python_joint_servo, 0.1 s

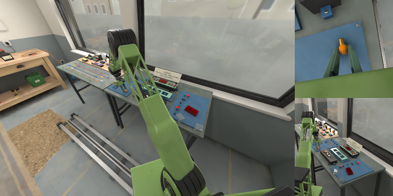R joints -15 49 86 -11 67 160, 869 168 832, -30 -26 -92, -66 75 0, 24. Torso joints 546. Base. Head -16 42. Camera 20 172 1474, 71 -20 -67, -28 -96 0
arm.servo_j([-0.256, 0.856, 1.493, -0.193, 1.172, 2.786])
arm.gripper.move(0.024)
torso.move(0.546)
base.move(0.000, 0.000, 0.000)
head.move(-0.279, 0.735)

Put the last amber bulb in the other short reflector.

arm.servo_j([-0.256, 0.857, 1.492, -0.192, 1.172, 2.785])
arm.gripper.move(0.015)
